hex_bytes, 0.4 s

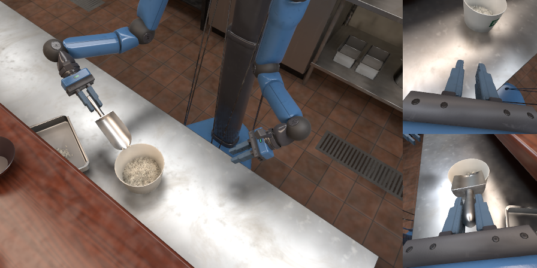R -315 827 665, 60 49 -64, -72 -3 -70, 21. L 162 878 515, -78 61 -10, -12 0 99, 24. Camera 1037, 5 83 56, 100 -6 0

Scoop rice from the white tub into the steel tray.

81A7D486981F80D82FFFF800800800800800800BEB
